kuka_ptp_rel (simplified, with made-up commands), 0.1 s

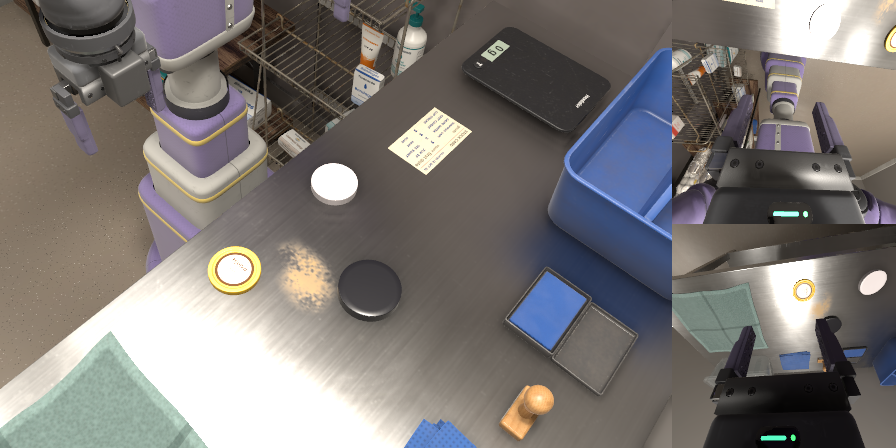R joints 158 66 -132 99 115 -105 27, 305 -302 274, 0 0 -100, 0 100 0, 68. L joints 122 25 -92 98 117 -96 74, 325 37 254, 0 0 -100, 0 -100 0, 68. Torso joints 410. Camera 695 -485 699, -32 46 -83, 75 66 8

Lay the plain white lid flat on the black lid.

R: PTP_REL {A1 -0.04, A2 -0.07, A3 0.03, A4 -0.15, A5 0.09, A6 -0.02, A7 -0.05}
L: PTP_REL {A1 -0.05, A2 -0.05, A3 -0.05, A4 0.00, A5 -0.03, A6 -0.03, A7 0.02}
